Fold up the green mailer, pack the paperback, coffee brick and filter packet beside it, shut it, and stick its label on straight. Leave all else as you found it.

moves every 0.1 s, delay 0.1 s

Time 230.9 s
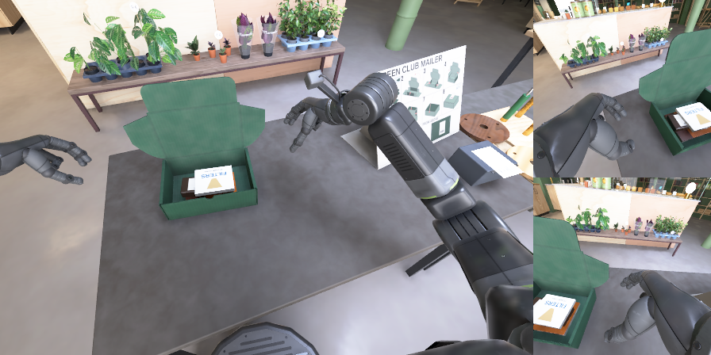C550 R521596371450587498496500600089t515496624i523598625m506602625r490540567l479539560e598595301 L400599341550586513526499403045t515483624i524423625m507423625r490459566l478461559e369558233 E490548

R484502545501512515500t500513500i501488500m500488500 L510498557507480487500t501491499i500505500m500505499r500500498l501500499
R480502551501515518500t500514500i500488500m500488500 L502501559508482484500t500499500i500501500m500501500r500501500l500500501
R482501545501513516500t500512500i500488500m500488500 L499502550508486486500i500501500
R489501525501508510500t500504500i500495500m500488500 L499500528505492492500r500500501l500500501
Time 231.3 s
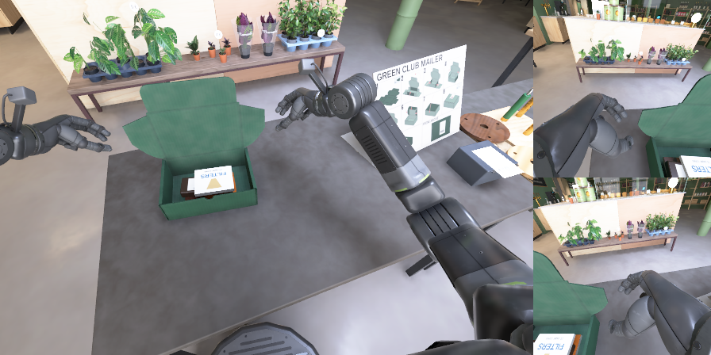C550 R515597386436577506510500600057t515512624i524582625m506587626r490540566l479539560e587598304 L406597362556576532550500414035t516477624i524427625m506427625r490460565l479461559e372565248 E490548

R497499508t500502500i500496500m500495500 L500498508
Rt500502500m500495500
Rt500503500i500497500m500499500
R501499499t499500500i500499500m500498500 L501499500
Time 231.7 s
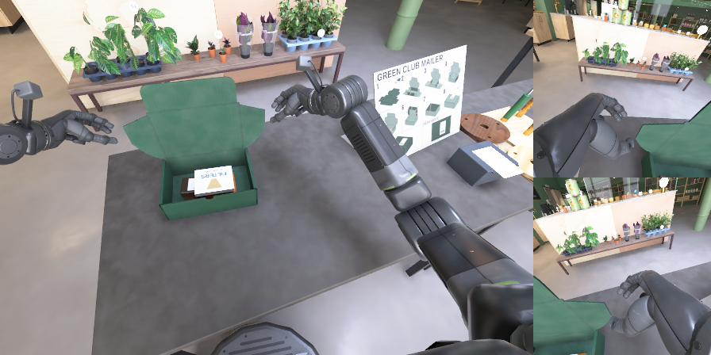C550 R512597393430571511516500599042t515518624i524575625m506576626r490540566l479539560e583599305 L405597369559571540556500417040t515480624i524426625m507426625r490460566l478461560e375568252 E490548

R490500498t500503500i500498500m500498500 L511500504
R476499495t499500500i500501500m500499500 L524499507
R469499492 L532498507
R471498492501500500500t500499500i500501500 L529498505e506502513
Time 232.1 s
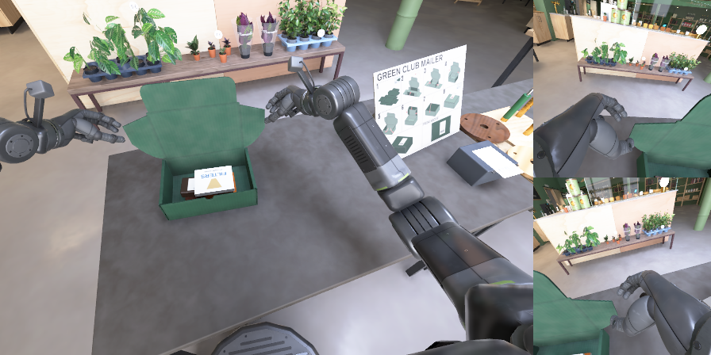C550 R506597392430571511516501599039t515520624i524574625m506574626r490540566l479539560e580599306 L411597371559571540556500417040t515480624i524426625m507426625r490460566l478461560e376569254 E490548

R482498494 L520498502
L510498500
R500499499
R501499499
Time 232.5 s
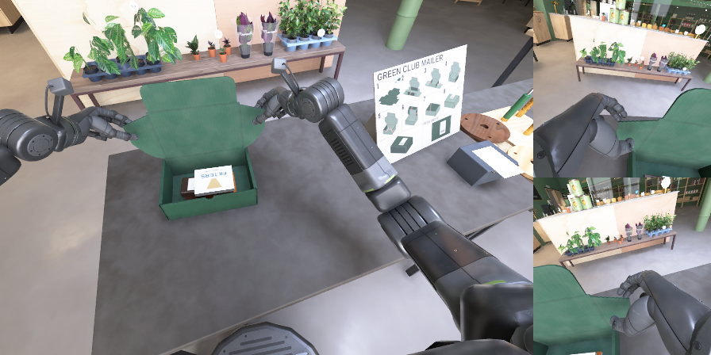C550 R500597390430571512517500599040t515519624i524574625m506575626r490540566l479539560e575600306 L417597372558571540556500417040t515480624i524426625m507426625r490460566l478461560e377570258 E490548

hold
Rt500505500i500495500m500495500 Lt500495500i500504500m500504500
Li500505500m500505500
Rt500505500i500495500m500494500 Lt500495500m500505500
Rt500505500i500495500m500494500 Lt500496500i500505500m500505500
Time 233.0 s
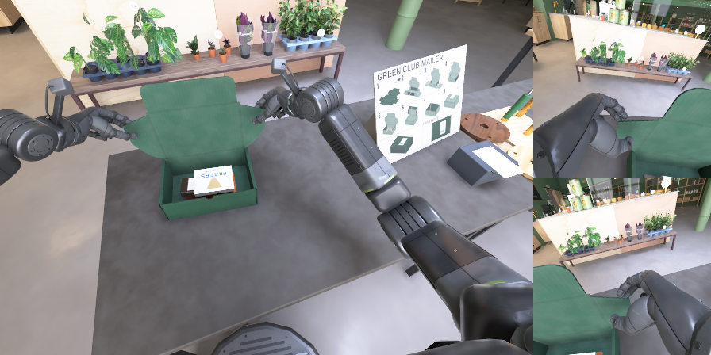C550 R500597390430571512517500599032t515523624i524570625m506570626r490540566l479539560e575600306 L417597372558571540556500417032t515476624i524430625m506429625r490460566l478461560e377570258 E490548

Rt500504500i500495500m500494500 Lt500496500i500505500m500505500
Rt500504500i500495500m500494500 Lt500496500i500505500m500505500
Rt500505500i500495500m500494500 Lt500496500i500505500m500505500
Rt500505500i500495500m500494500 Lt500496500i500505500m500505500
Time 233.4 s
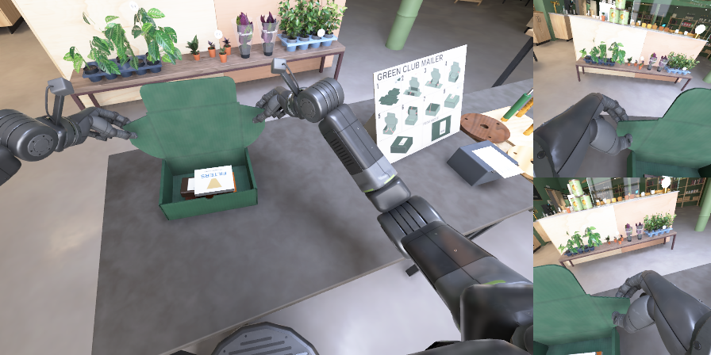C550 R500597390430571512517500599023t515527625i524565625m506564626r490540566l479539560e575600306 L417597372558571540556500417023t515473624i524435625m506434625r490460566l478461560e377570258 E490548

Rt500505500i500495500m500494500 Lt500496500i500505500m500505500
Rt500505500i500495500m500494500 Lt500496500i500505500m500505500
Rt500505500i500494500m500494500 Lt500496500i500505500m500505500
Rt500505500i500494500m500499499 Lt500496500i500505500m500505500
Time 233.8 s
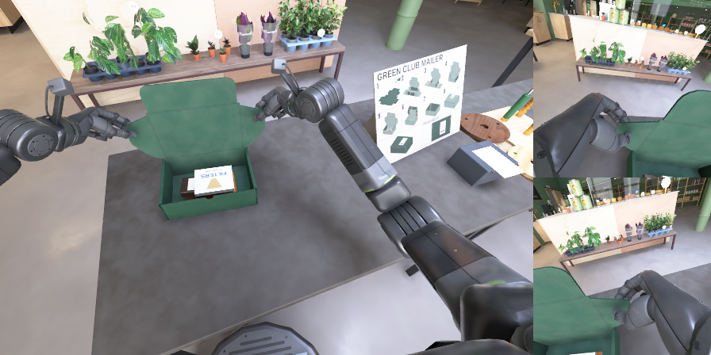C550 R500597390430571512517500599009t515534625i524559626m506557626r490540566l479539560e575600306 L417597372558571540556500417011t515468624i524441625m506441625r490460566l478461560e377570258 E490548

Rt500505500i500494500 Lt500496500i500505500m500505500
Rt500502500m500498499 Lt500495500i500506500m500505500
Rt500505498i499498498m500494498r500500499 Lt500495500m500501500
Rt501511496i498496498m499490497r500500497l501500498 Lt500495498i499502499m499503498
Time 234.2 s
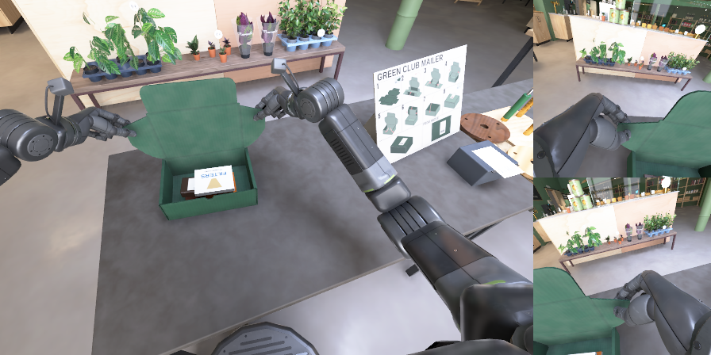C550 R500597390430571512517500599002t515537625i524553626m506557626r490540566l479539560e575600306 L417597372558571540556500417004t515464625i524446626m507445626r490460566l478461560e377570258 E490548

Rt502516493i498494496m499489495 Lt501489495i499503497m499506496r500500497l501500498
Ri499495498r500500497l501501497 Lt501484493i498506496m499510494
R501499496500503501500t502516494i499494498r500500497 L502499496501497499500i499505497m500509495r500500497l501500497
R502499488500510502500i499495498r500500497l501500497e500509492 L505499488501490498500r500500497l501500497
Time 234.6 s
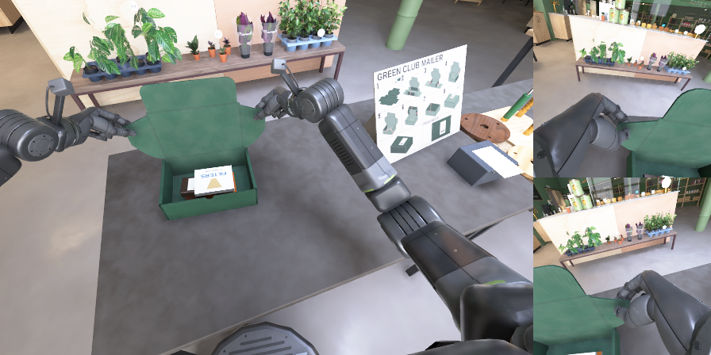C550 R500597390430571512516500599000t515539624i523551624m506554625r490540563l479539557e575600306 L418597372559571539556500417000t515462624i523449624m506446625r490460564l479461558e377570258 E490548

R501499479500517503500r500500497l500500498e497516487 L510499480502483498500t502486495m499508496
R498500473501520504500r500500497l500500498 L515499477503479498500r500500497l501500498
R493500472502521504500 L519500478503479497500m498509496r500500497l500500498
R487501472502520504500m499489495r500501497l500501498 L524500480503480497500
